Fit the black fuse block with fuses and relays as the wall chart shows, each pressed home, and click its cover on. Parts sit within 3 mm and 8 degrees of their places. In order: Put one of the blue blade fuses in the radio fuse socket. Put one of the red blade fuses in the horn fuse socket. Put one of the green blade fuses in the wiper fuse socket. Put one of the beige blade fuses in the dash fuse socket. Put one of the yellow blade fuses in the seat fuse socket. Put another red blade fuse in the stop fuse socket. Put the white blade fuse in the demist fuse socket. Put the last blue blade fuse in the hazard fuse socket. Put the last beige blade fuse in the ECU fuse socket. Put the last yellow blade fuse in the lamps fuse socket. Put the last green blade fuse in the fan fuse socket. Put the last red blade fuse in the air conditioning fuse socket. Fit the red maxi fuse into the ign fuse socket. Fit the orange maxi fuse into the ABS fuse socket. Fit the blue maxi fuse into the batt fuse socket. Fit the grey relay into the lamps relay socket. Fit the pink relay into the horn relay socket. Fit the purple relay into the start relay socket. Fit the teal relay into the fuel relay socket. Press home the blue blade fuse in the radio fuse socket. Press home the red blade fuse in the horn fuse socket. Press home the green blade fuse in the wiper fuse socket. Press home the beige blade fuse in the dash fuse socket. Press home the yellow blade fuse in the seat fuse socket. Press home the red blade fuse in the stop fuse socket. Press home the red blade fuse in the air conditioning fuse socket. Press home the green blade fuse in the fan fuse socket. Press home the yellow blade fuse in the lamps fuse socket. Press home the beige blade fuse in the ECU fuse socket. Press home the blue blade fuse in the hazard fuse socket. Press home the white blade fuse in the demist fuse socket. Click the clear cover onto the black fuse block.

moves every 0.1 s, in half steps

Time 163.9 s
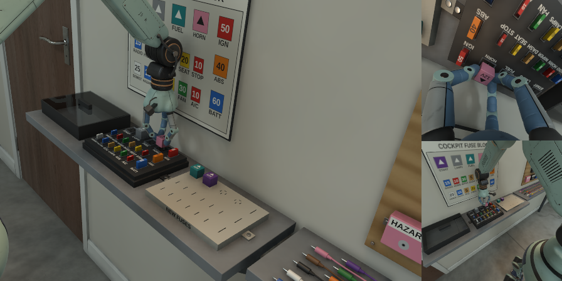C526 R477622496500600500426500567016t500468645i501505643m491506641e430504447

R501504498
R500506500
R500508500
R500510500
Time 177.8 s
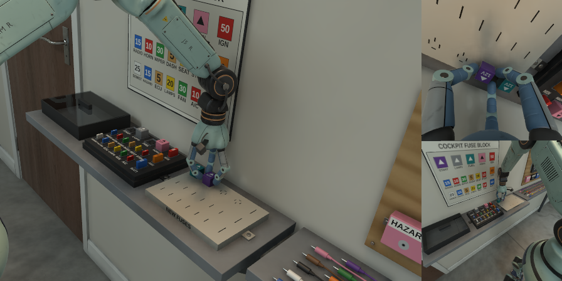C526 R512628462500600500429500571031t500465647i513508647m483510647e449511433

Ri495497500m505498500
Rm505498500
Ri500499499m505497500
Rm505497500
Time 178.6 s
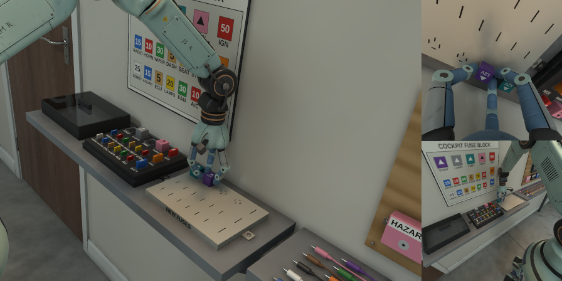C526 R512628462500600500429500570022t500465647i510506646m492506647e449511433

Rt500536482i463479464m535479462
Rt500539480i465479463m535478461
Ri465479462
Rt500537481m534478461
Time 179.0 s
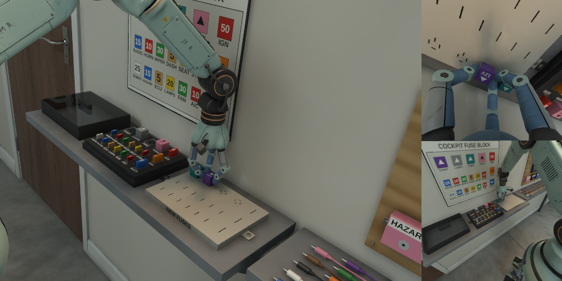C526 R512628461500600500429500571015t500468645i505505644m495505645e449511433

hold
Ri466478462
hold
R500498500
R500492500
R500476500
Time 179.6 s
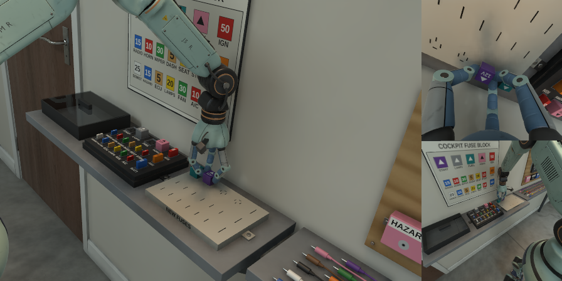C526 R512626462500600500429500571015t500468645i505505644m495505645e449511433

R500462500
R500456500
R498458503
R481474518
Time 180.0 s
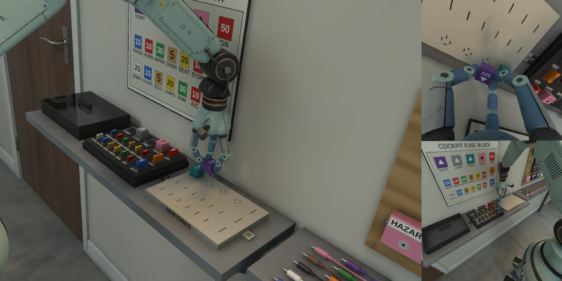C526 R512618462500600500429500571015t500468645i505505644m495505645e446507431

R464486535
R448490553
R434484567
R428484571
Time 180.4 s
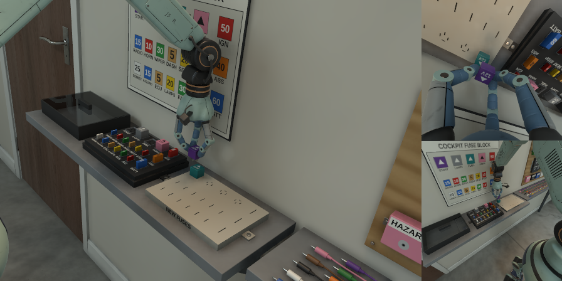C526 R499615474500600500429500571015t500468645i505505644m495505645e439503435

R428488571
R428496571
R428500571
R428500571
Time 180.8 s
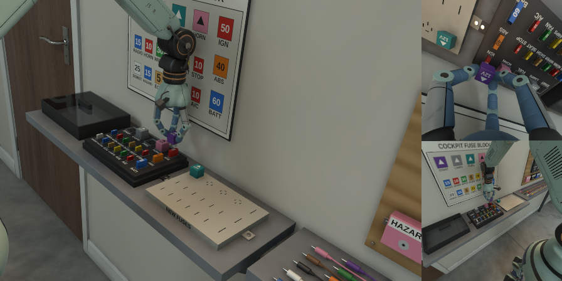C526 R483614490500600500429500571015t500468645i505505644m495505645e431501441

R427500572
R428500571
R428500571
R428500571
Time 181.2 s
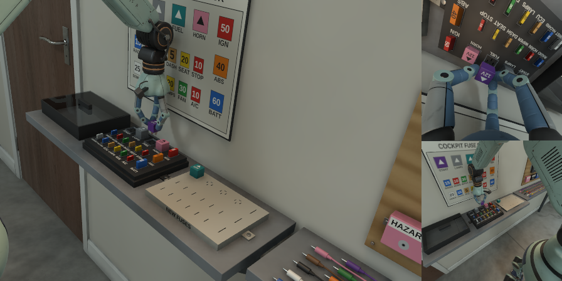C526 R468614505500600500429500571015t500468645i505505644m495505645e424501448

R428502571
R431500568
R439500561
R453500547
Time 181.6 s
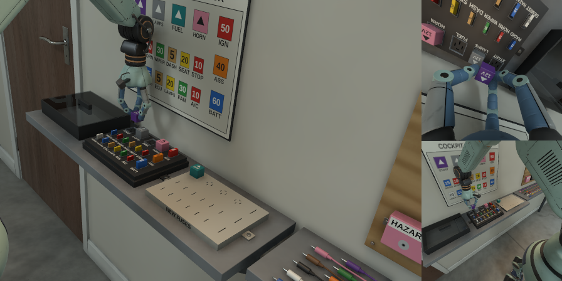C526 R453614519500600500429500570015t500468645i505505644m495505645e418503454

R467502532
R483514518
R495528506
R500530500
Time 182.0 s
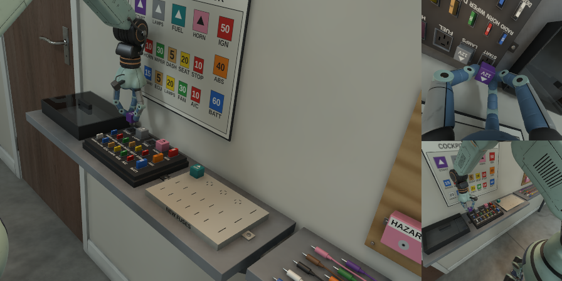C526 R450618522500600500429500571015t500468645i505505644m495505645e417506458

R501522498
R501514498
R500512500
R500508500
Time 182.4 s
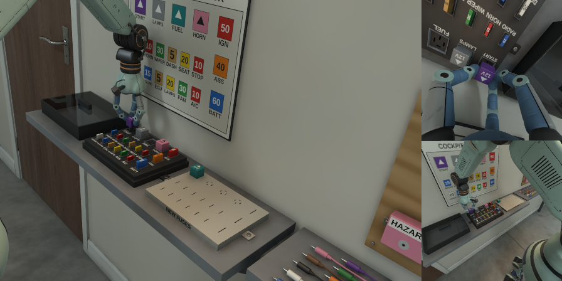C526 R450621522500600500429500571015t500468645i505505644m495505645e418507459

R500504500
hold
hold
R500500500
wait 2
R501502498
hold
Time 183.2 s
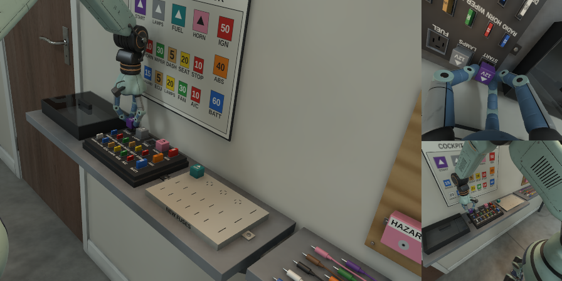C526 R450622522500600500429500571015t500468645i505505644m495505645e418508459

R501504498
R500504500
R500506500
R500508500
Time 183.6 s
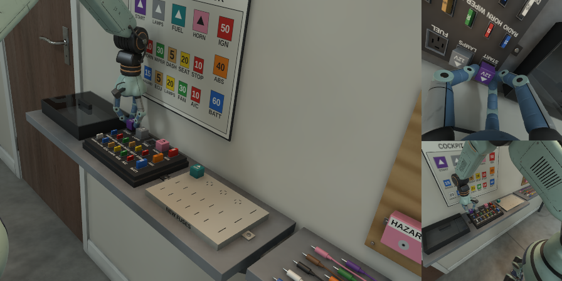C526 R451623522500600500429500571015t500468645i505505644m495505644e418508459

R500510500
R499512502
hold
hold
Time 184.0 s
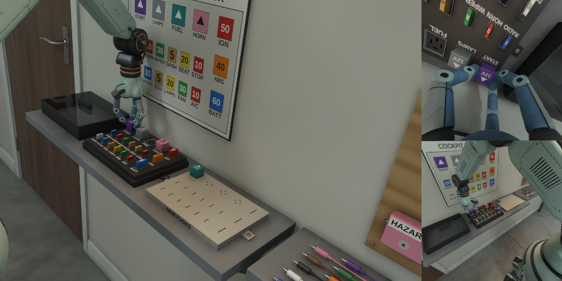C526 R450624522500600500429500571015t500468645i505505644m495505644e418509460

hold
R500512500
R500518500
R500524500
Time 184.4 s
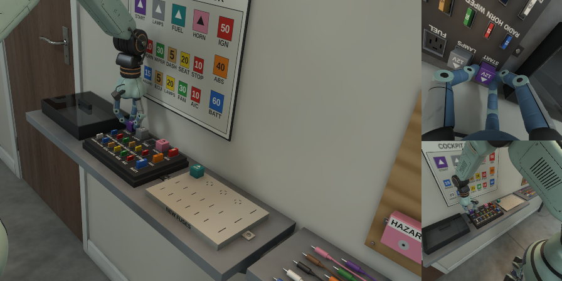C526 R451624522501600500429500571015t500468645i505505644m495505644e418509460

R499528502
R499532502
R499532502
Ri466478463m534478462
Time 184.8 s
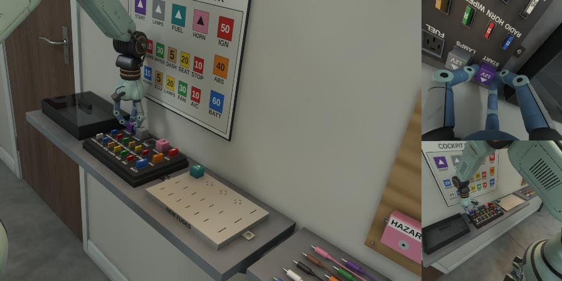C526 R451626522501600500429500571015t500468645i504505643m495505644e419510461

Rt500536482
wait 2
R498516499t500519493i480487484m520487484
R497506500t500500499i499500500m501500500
R497502500t500498500i502501500m499501500
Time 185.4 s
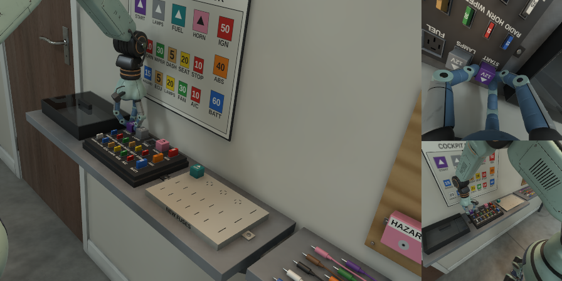C526 R451625522501600500429501571016t500467645i505505644m494505645e419510460

R497500500i501501500
R499498502
R499492502
R499476502
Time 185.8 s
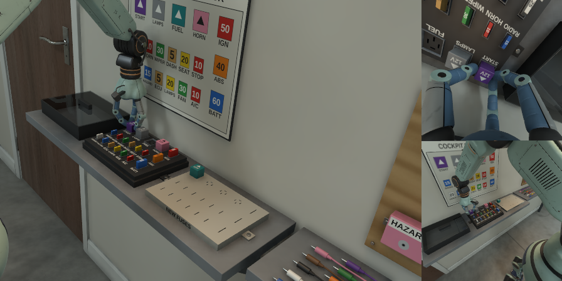C526 R450625522500600500429500570021t500464646i507507644m493507645e418509460

R500462500t500496500i507504500m493504500
R500468500t500484500i525513501m475513501
R502484497t500484501i525513502m475513502
R517494482t500493501i521510502m480510501
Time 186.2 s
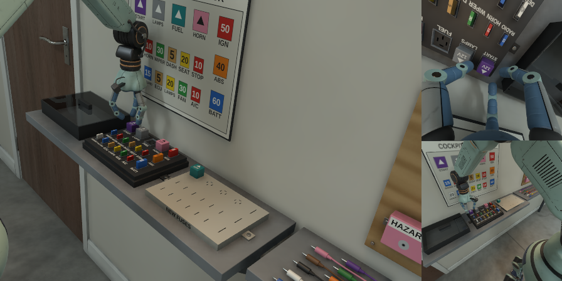C526 R450619522500600500429500570054t500452646i524515645m476516646e418506458

R535496466t500503500m490504500
R554496448t500508500
R565498434t500508500
R569496430
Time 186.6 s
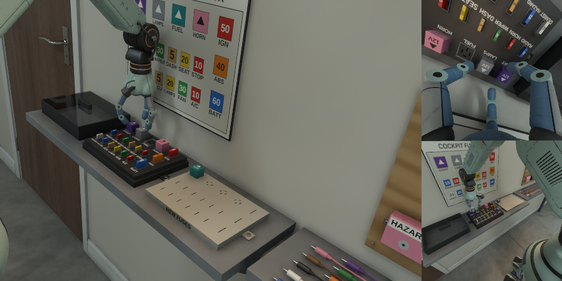C526 R461618512500600500429500571065t500457646i534520646m466520646e422504453

R572496429i501500500
R572498429
R570500431
R572498429
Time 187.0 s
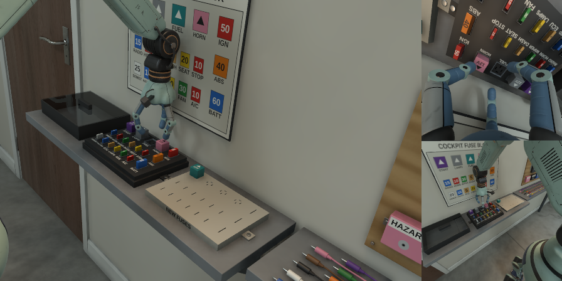C526 R476617497500600501429499571064t500460646i534520646m466520646e428502446

R572500429
R572502429
R570504431
R565504434
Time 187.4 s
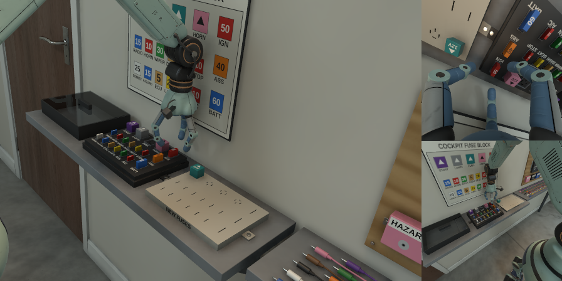C526 R492617482500600501429499570064t500460646i535520646m466520646e435503439

R560506441
R547506453
R533506468
R515510484
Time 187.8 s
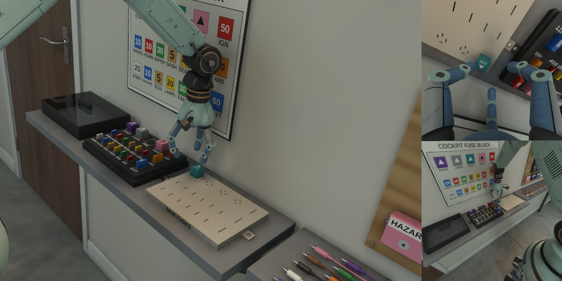C526 R502619471500600500429500570064t500460646i535520646m466520646e441505435

R505514494
R500514500
R499512502
hold
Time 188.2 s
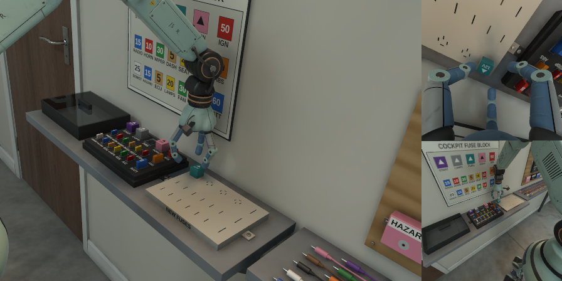C526 R503621470500600500429500570064t500460646i535520646m466520646e442506436

R500502500
hold
hold
R500516500
R500530500t500505500i496498500m504498500
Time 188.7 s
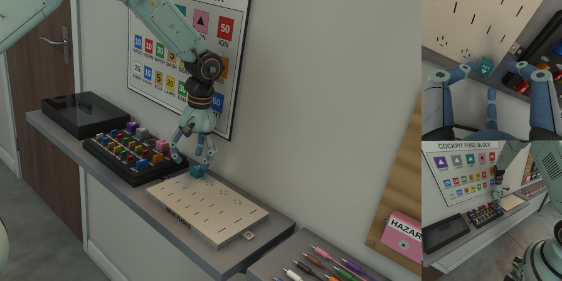C526 R503623470500600500429500571064t500460646i535520646m466520646e443507436

R500528500
R500518500i496498500
R500512500t500505500i496498500m504498500
R500508500t500499500i496498500m504498500
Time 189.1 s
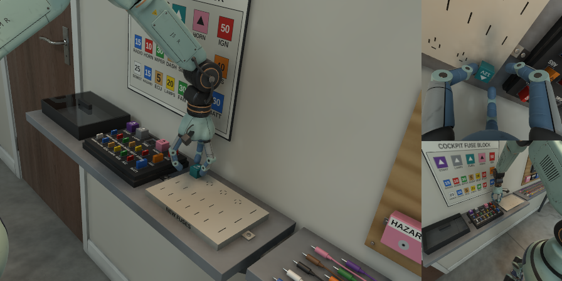C526 R503627470500600500429500570055t500464646i530518646m470518646e444509437

Ri496498500m504498500
Ri496498500m504498500
Ri496498500m504498500
Ri496498500m503498500
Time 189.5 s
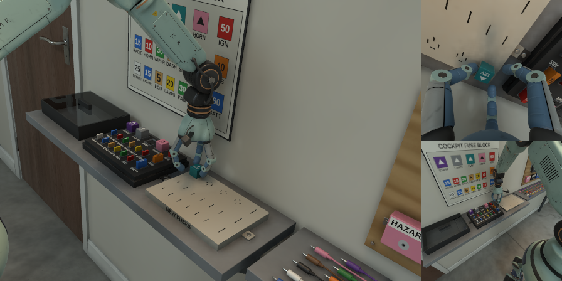C526 R503628470500600500429500570049t500463646i526515646m475515646e445509437

Ri496498500m503498500
Ri496497500m503498500
Ri496497500m503498500
Ri496497500m503498500
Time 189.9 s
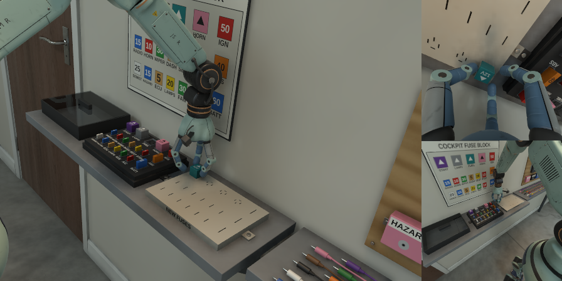C526 R503628470500600500429500571042t500463646i521512646m478513646e445509437

Ri496498500m503498500
Ri496498500m503498500
Ri496498500m504498500
Ri496498500m499501500
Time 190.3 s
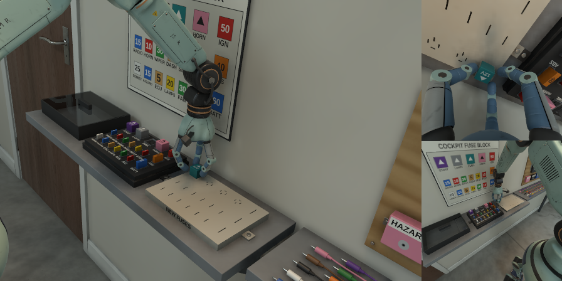C526 R503628470500600500429500571036t500463646i517510646m481511646e445509437

Ri496498500
Ri496498500
Ri496497500
Ri496497500
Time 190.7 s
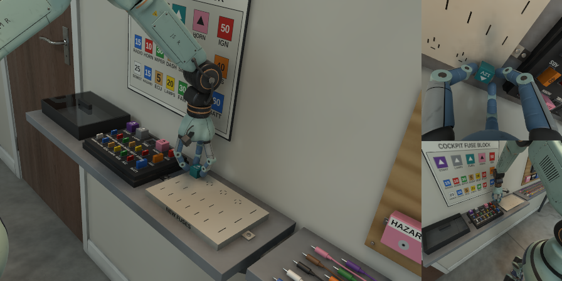C526 R503628470500600500429500571034t500463646i513508647m480512646e445509437

Ri496497500
Ri495497500
Ri495497500
Ri495497499
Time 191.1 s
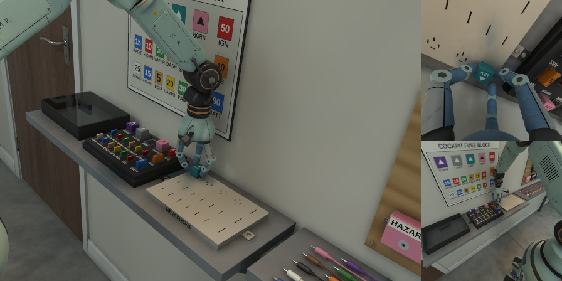C526 R503628470500600500429500571032t500462646i509505647m480512646e444509437

Rt500506499i492495495m507496497
R500500500t500521493i476486480m524486486
Rt500534485i465479463m536479471
Rt500537481i466478459m533481470
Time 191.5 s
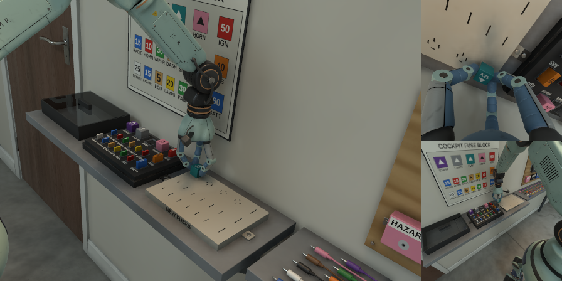C526 R503628470500600500429500570016t500466646i502504644m491505640e445509437

Ri466477460m529484474
Rt500536482
hold
R500496503t500535483
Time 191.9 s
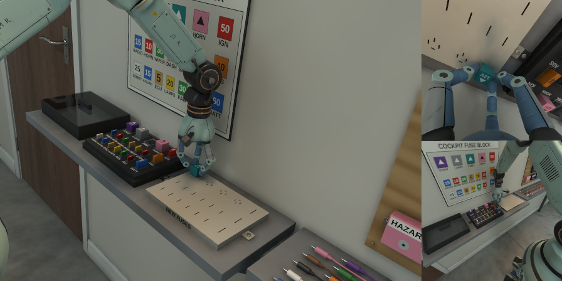C526 R503628470500600500429500570016t500467645i501505644m492505641e445509437

R499490502
R499474502
R499462502
R499464502
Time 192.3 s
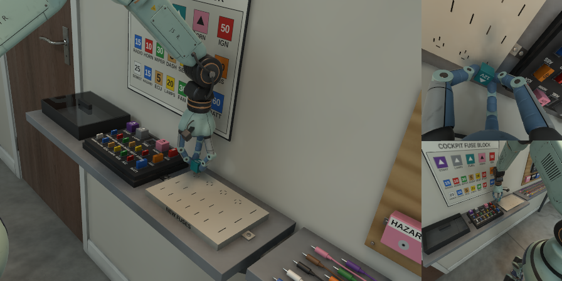C526 R503623470500600500429500570016t500468645i501505644m492505641e443507436

R498472503
R485470516
R468462533
R450470550
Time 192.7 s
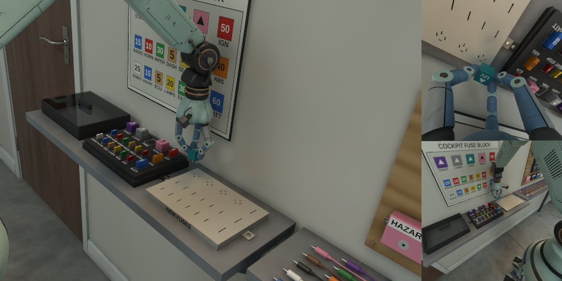C526 R500616474500600500429500571016t500468645i501505644m492505641e439503436

R437484560
R434494563
R432498566
R434500567
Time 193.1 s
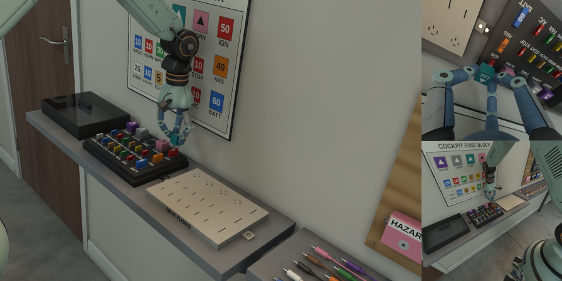C526 R486614487500600500429500571016t500468645i501505644m492505641e431501441

R435500566
R437500563
R444500555
R456500542
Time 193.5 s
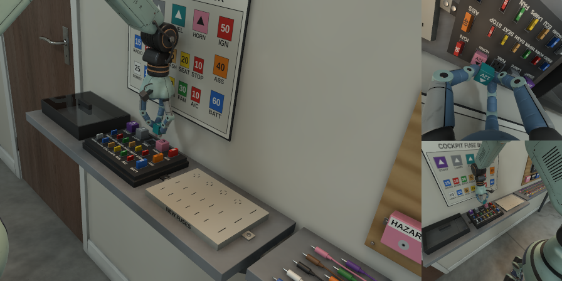C526 R472614501500600500429500571016t500468645i501505644m492505641e425501447

R469502529
R485516516
R496528505
R500528500
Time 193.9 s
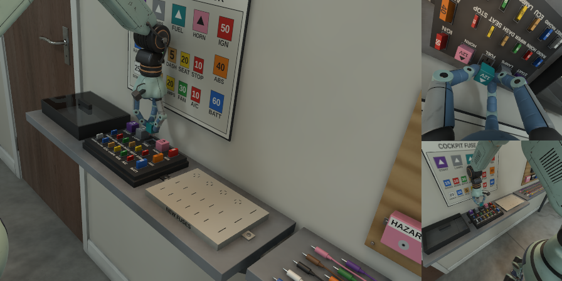C526 R468617505500600500429500570016t500468645i501505644m492505641e424502449

R501522498
R500516500
R500510500
R500506500
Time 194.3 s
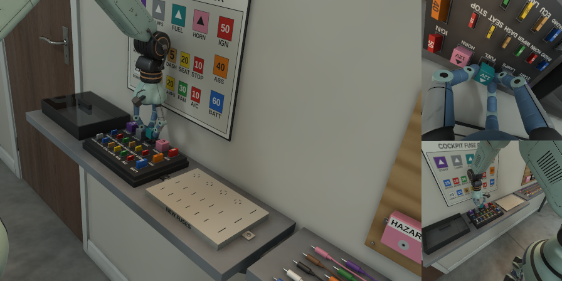C526 R468621505500600500429500571016t500468645i501505644m492505641e425504451

R500504500
R500502500
hold
hold
R501502498500494500500i467475459
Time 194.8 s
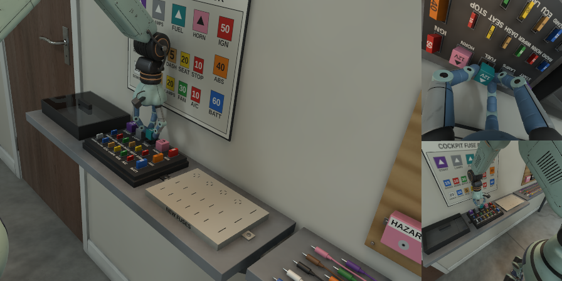C526 R468621505500600500429500571016t500468645i501505644m492505641e426504451

R501504496500490500500
R500506497
R500506500
R500506500
